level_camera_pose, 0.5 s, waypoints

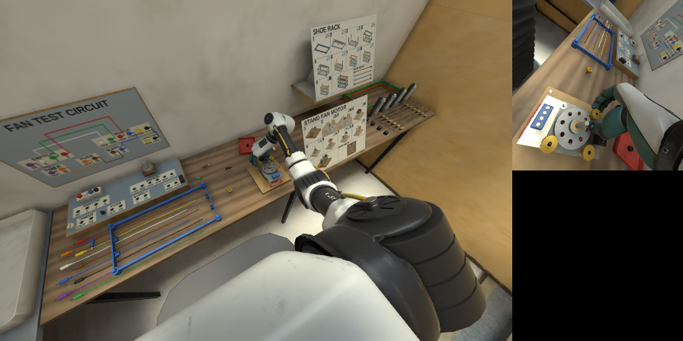R 21 661 510, 0 100 1, -94 1 -34, 23, tips 15 28 124, 24 66 125, 6 66 125, -10 40 61, -22 40 55. Base. Head -29 55. Camera 1553, 0 82 57, 100 0 0
R505665377500600501406501466023t500500500i500500500m500500500r500500500l500500500 B500500500 E500500

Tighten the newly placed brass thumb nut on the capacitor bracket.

R505665377500600500432500427023t500499500i500499500m500501500r500500504l501499505
